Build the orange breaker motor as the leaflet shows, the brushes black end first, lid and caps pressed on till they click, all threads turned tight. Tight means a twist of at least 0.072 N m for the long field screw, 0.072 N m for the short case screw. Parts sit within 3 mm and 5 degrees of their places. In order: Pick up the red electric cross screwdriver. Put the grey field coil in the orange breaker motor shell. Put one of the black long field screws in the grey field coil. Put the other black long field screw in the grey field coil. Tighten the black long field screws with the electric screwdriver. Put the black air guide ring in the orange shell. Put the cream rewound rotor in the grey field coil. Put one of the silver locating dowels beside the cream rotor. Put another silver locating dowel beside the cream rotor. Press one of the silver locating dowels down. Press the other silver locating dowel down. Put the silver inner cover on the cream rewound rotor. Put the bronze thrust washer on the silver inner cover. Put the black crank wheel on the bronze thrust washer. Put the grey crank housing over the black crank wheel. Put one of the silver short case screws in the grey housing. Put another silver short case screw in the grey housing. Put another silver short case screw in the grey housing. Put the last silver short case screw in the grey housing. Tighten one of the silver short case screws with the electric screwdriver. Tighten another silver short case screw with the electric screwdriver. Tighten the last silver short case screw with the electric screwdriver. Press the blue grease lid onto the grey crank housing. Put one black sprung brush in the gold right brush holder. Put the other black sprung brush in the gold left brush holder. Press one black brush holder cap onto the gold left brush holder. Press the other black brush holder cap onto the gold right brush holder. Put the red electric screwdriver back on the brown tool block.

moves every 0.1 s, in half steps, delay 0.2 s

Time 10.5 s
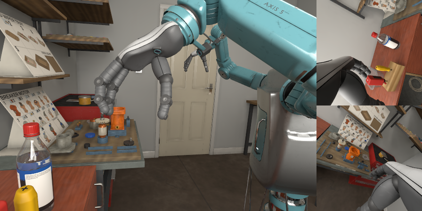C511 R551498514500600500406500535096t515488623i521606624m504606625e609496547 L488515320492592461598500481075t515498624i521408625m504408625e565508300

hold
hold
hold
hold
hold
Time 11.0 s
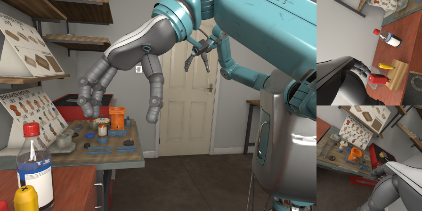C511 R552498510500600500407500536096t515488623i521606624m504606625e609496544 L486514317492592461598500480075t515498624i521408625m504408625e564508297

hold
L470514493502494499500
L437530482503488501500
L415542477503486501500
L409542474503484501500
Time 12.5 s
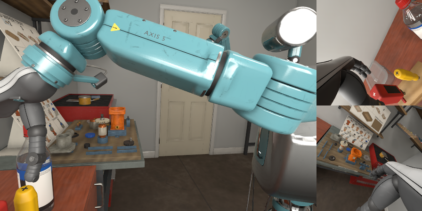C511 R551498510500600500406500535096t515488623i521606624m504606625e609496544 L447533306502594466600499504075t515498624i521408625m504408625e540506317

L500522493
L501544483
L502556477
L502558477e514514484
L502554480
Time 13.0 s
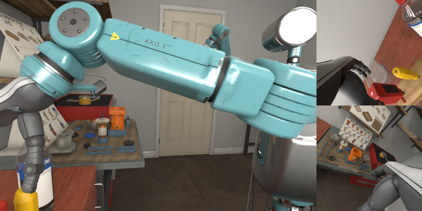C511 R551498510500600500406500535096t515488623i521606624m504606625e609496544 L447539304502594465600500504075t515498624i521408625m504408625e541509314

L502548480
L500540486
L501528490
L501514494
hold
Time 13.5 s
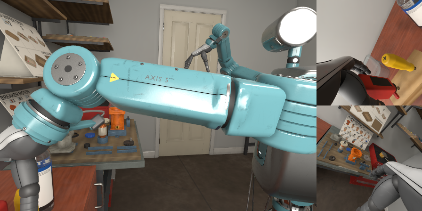C511 R551498510500600500406500535096t515488623i521606624m504606625e609496544 L448552299502594466600500504075t515498624i521408625m504408625e543512312

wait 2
Lt500492500i500507500m500506500
Lt500487500i500512500m500511500
Lt500486500i500513500m500512500
Lt500488500i500513500m500512500
Lt500490500i500512500m500512500
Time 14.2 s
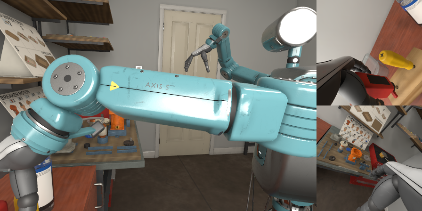C511 R551498510500600500406500535096t515488623i521606624m504606625e609496544 L448553298502594466600500504059t515489624i521416625m504415625e543512312

Lt500491500i500512500m500512500
Lt500491500i500507500m500511500
Lt500494499i500504499m500501499
Lt501483496i500509497m500502498
Lt502474493i499515496m500505497
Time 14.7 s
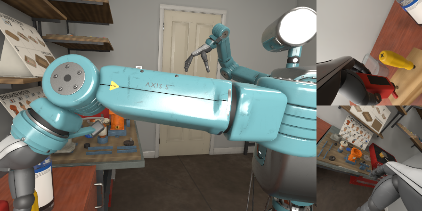C511 R551498510500600500406500535096t515488623i521606624m504606625e609496544 L448553298501594466600500504038t515481625i521428626m504429626e543512312

hold
Lt502474493i499519495m500510497
hold
hold
hold
hold
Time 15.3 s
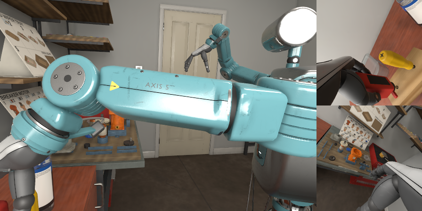C511 R551498510500600500406500535096t515488623i521606624m504606625e609496544 L448553298502594466600500504036t515479624i521428625m504428625e543512312

L500490500
L500474500
L498450501
L501426502
L501418502
L501420502
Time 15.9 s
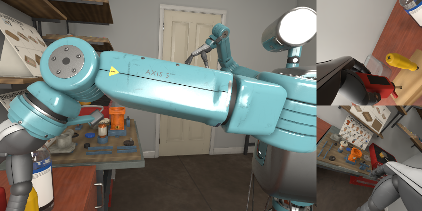C511 R551498510500600500406500535096t515488623i521606624m504606625e609496544 L448544298502594466600500504036t515479624i521428625m504428625e542509313

L499440503
L500470500
hold
hold
hold
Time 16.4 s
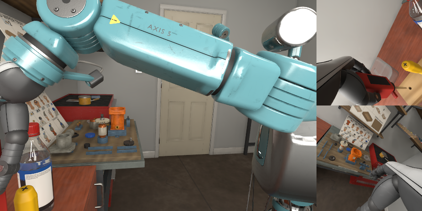C511 R551498510500600500406500535096t515488623i521606624m504606625e609496544 L448532298502594466600500504036t515479624i521428625m504428625e540505316

L513478529500514500500
L526456557500526500500
L536442574500534500500
L541440581500540500500e524488478
L543440584500542500500e520486483
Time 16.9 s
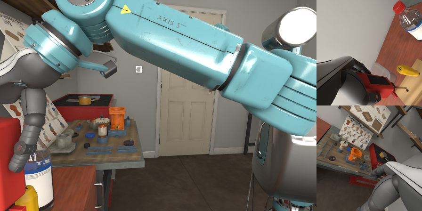C511 R551498510500600500406500535096t515488623i521606624m504606625e609496544 L452524308496594466599500488036t515479624i521428625m504428625e544504312

L545444588502542499500e517488489
L545454592502544499500
L544462595500546500500
L548470597500548500500
L549480599501550497500
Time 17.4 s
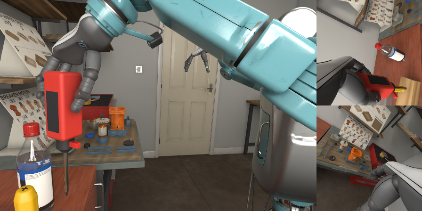C511 R551498510500600500406500535096t515488623i521606624m504606625e609497544 L463512332482594470587500450036t515479624i521428625m504428625e548502309

L549490599501550497500
L548496600502550499500
L548500600502550499500e498498504
L549502602502550499500e490492511
L549504602500550500500
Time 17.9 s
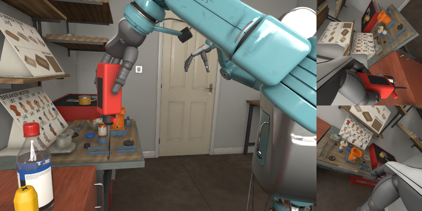C511 R551498510500600500406500535096t515488623i521606624m504606625e609496544 L475509358471594480556500417036t515479624i521428625m504428625e547502309

L548508600500548500500
L546510596501548497500
L543512593501546497500
L540512584502542499500
L535512572500536500500e481498523
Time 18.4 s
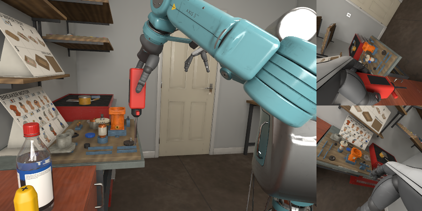C511 R551498510500600500406500535096t515488623i521606624m504606625e609497544 L487512384466594494515499401036t515479624i521428625m504428625e542502315

L529508558500530500500e483494522
L523504545500524500500
L511502526502514499500
L504500510
hold
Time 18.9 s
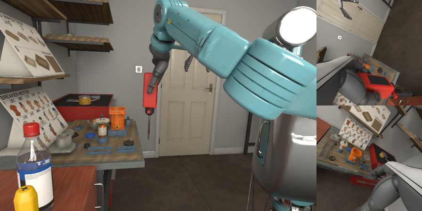C511 R551498510500600500406500535096t515488623i521606624m504606625e609496544 L494514399466594503490499400036t515479624i521428625m504428625e538501320

hold
B500499501
B501490506
B502476516
B503462526
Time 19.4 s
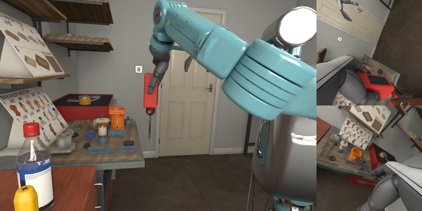C511 R551497510500600500406500535096t515488623i521606624m504606625e609496546 L494514399466594503491500400036t515479624i521428625m504428625e539501321

B504452532
B505449534
L500498500 B504452532
B503462525
B502477516
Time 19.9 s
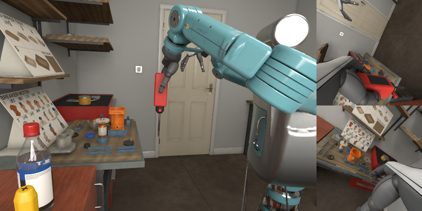C511 R546498525500600500403500524096t515488623i521606624m504606625e600496566 L503514408466594499503500400036t515479624i521428625m504428625e556501335

B501491507
B503492506
B507480514
B511465524
B514454531
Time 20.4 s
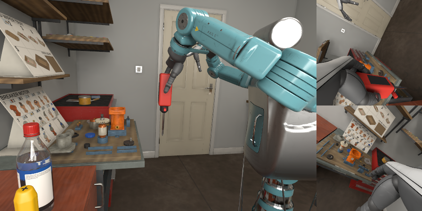C511 R543497529500600500402500519096t515488623i521606624m504606625e594496574 L506514410466594498508500400036t515479624i521428625m504428625e562501341

Lt501474492m501509498 B516447536
B517444538
B517445537
B516450534
B513458529
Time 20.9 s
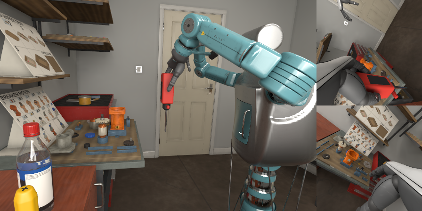C511 R529498546500600500400500505096t515488623i521606624m504606625e573496596 L508514423466594493521500402036t515479624i521428625m505428626e574501361

B509469522
B505483512
B503494505
B505496505
B512490510
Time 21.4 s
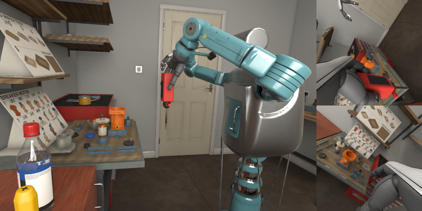C511 R520498553500600500400500498096t515488623i521606624m504606625e561496607 L508514429467594490528500404036t515479624i521428625m505428626e578501372

B521482517
B528474524
B534468530
B539464534
B544461538
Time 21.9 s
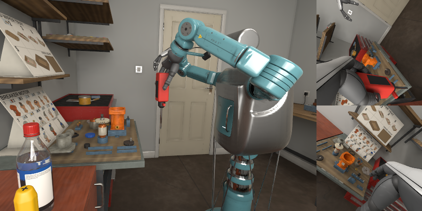C511 R503498555500600500400500491096t515488623i521606624m504606625e540496611 L501514430468594488535500406036t515479624i521428625m505428626e575501379

B547459540
B549458542
B549457542
B548457542
B546459540
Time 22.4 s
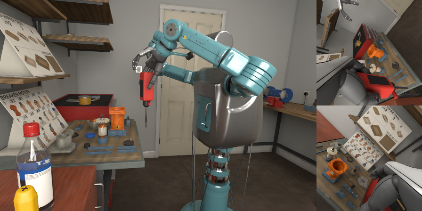C511 R468498555500600500403500475096t515488623i521606624m504606625e495496617 L485514432470594483549500413036t515479624i521428625m505428626e566501392

B544462537
B539466534
B534471530
B527476524
B520481518
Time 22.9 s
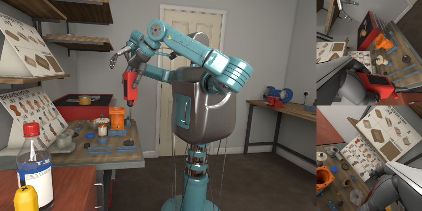C511 R436498551500600500408500462096t515488623i521606624m504606625e455496615 L471514431473594479561500421036t515479624i521428625m505428626e557501403

B513487512
B506494505
Lt503474493
hold
hold
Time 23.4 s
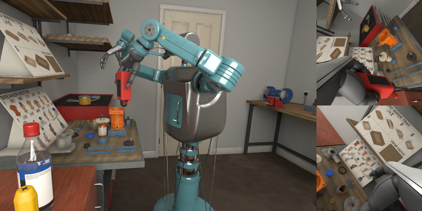C511 R428498549500600500409500458096t515488623i521606624m504606625e444496614 L467514430474594478564500423036t515479624i521428625m505428626e554501406

hold
hold
Ri499500500m500496500
Ri497500500m500476497
Ri496500500m501449480
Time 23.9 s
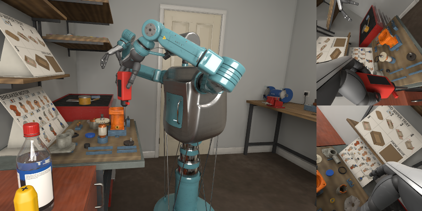C511 R428498549500600500409500458096t515488623i521606624m504606625e444496614 L467514430474594478564500423036t516479624i521428625m505428626e554501406

Ri495500500m502444456
Rm502463456
Rm501486471
hold
Rm500499494
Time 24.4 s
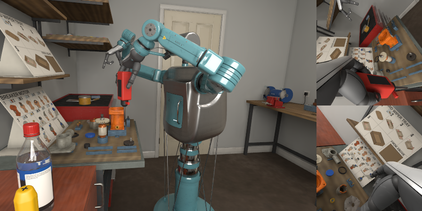C511 R428498549500600500409500458072t515488623i515605624m506545580e444496614 L467514430474594478564500423036t516479624i521428625m505428626e554501406

hold
hold
hold
R489530493500490500500t500505502i500490502e504512518
R477564486500480500500t500511502e511520540
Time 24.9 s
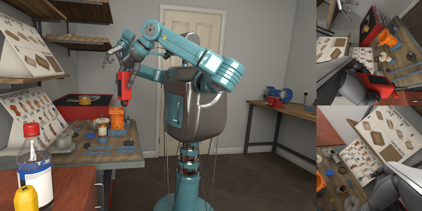C511 R428498549500600500409500458072t515488623i515605624m506544574e444496614 L467514430474594478564500423036t516479624i521428625m505428626e554501406

R469586484500476500500t500512501i500491501e512530542
R468592482500474500500t500511500i500495500e508544535
R466598479500470500500t500505500i500498500e503556524
R466598479498470501500t500506501i500489501m500500499e502560515
R465596482498472501500t500492498i500498500m500499500
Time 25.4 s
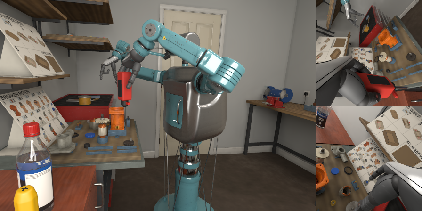C511 R420519544500600501421501439051t515502626i515594625m506544574e446506622 L467514430474594478564500423036t516479624i521428625m505428626e554501406

R465596482498472501500t500498499
R466598479500472500500m500500501
R466596479500472500500
R467594481500472500500t500505500i500494500m500501500
R468590482498474501500t501522500i501477499m500500497
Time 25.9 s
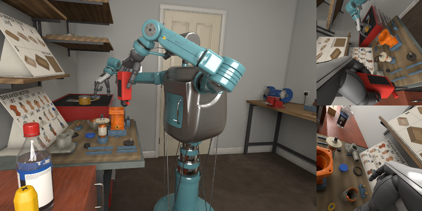C511 R411545538500600501440501420052t515500625i515591625m506543575e446519623 L467514430474594478564500423036t516479624i521428625m505428626e554501406

R472580482498476501500t500501500i500501500m500500499
R476570484500478500500
R479558489500482500500m500500502
R483546492498488501500m500500501e497512488
R492526495498494501500
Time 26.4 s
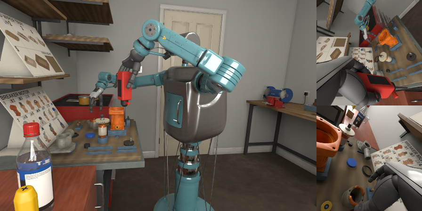C511 R404566534501600500458501409048t515504625i515590626m506544574e446528619 L467514430474594478564500423036t516479624i521428625m505428626e554501406

R499506498
hold
R500498500501500502500
hold
hold
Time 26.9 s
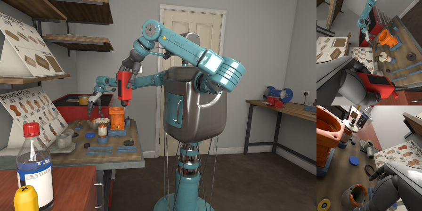C511 R403569533500600500461500408050t515502625i515591626m506544574e446529618 L467514430474594478564500423036t516479624i521428625m505428626e554501406

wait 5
R500518500 Lt501474493i500518496m499509497
R500538500
R499546498
R499542498
R500534500
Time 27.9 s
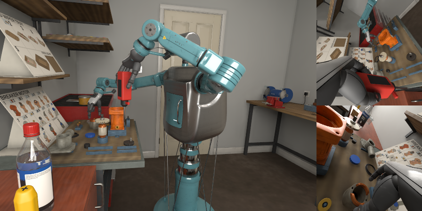C511 R403574533500600500461500408050t515502625i515591626m506544574e446531618 L467514430474594478564500423036t515479624i522428626m504428626e554501406

R500524500
R500514500
hold
hold
R500498500
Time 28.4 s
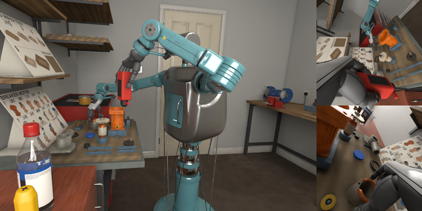C511 R402581533500600500461500408050t515502625i515591626m506544574e447534618 L467514430474594478564500423036t515479624i522429626m504428626e554501406

Rt500502500i500498500
Rt500508500i500492500
Rt500511500i500488500
Rt500511500i500489500
Rt500510500i500489500
Rt500510500i500499500
Rt500514498i501484497m500500499
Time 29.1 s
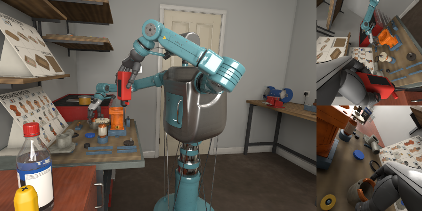C511 R402581533500600500461500408034t515512625i515580626m506544574e447534618 L467514430474594478564500423036t515479624i522429626m504428626e554501406

Rt502532493i503467491m500500497
R500498500t504544485i506453482
R500490500m500500497
R500478500t505547483i508452481m500500497
R500462500m500500497
R502452499m500500497
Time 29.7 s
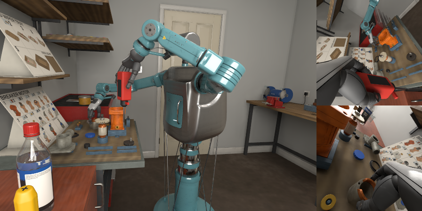C511 R402580533500600500461500408031t515515625i515579625m506544570e446533618 L467514430474594478564500423036t515479624i522429626m504428626e554501406

R511436495500494500500
R521424489500490500500m500500497
R531414486500488500500
R536408482499486498500i508452480m500500497
R538404481500484500500e488458488
